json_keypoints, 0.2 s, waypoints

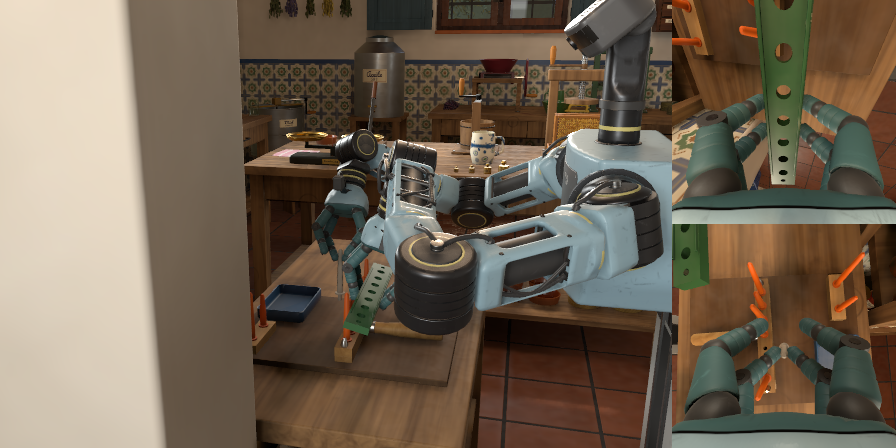R 527 -76 168, 3 57 -82, 100 -4 1, 31, tips 19 -24 131, 19 24 131, -19 11 132, -19 -10 132. L 419 123 169, 26 1 -97, -96 -4 -26, 31, tips 19 23 130, 19 -24 131, -19 -24 131, -19 23 130. Base. Camera 209 1132 579, 25 -93 -27, -97 -26 -1
{"right": {"points": [523.7, -144.8, 266.5, 501.4, -75.4, 167.8, 552.6, -77.3, 168.1], "thumb": [18.6, -23.8, 131.0], "index": [18.6, 23.6, 131.0], "middle": [-18.6, 10.5, 132.1], "ring": [-18.6, -10.2, 132.0]}, "left": {"points": [387.5, 121.4, 285.0, 394.6, 121.8, 162.5, 443.3, 123.7, 175.8], "thumb": [18.6, 22.8, 130.1], "index": [18.6, -24.0, 130.7], "middle": [-18.6, -23.9, 130.9], "ring": [-18.6, 23.0, 130.3]}, "base": [0.0, 0.0, 0.000]}

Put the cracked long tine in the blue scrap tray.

{"right": {"points": [554.4, -160.6, 260.9, 546.5, -79.8, 168.8, 597.0, -89.2, 170.5], "thumb": [18.1, -23.8, 131.1], "index": [18.6, 23.5, 130.8], "middle": [-18.6, 1.4, 128.6], "ring": [-18.6, -1.3, 128.6]}, "left": {"points": [386.9, 121.8, 285.3, 400.8, 122.6, 164.8, 435.6, 123.9, 174.2], "thumb": [18.6, -9.3, 114.1], "index": [18.6, 24.0, 96.8], "middle": [-18.6, 24.1, 96.9], "ring": [-18.6, -24.0, 99.3]}, "base": [0.1, 0.1, 0.000]}
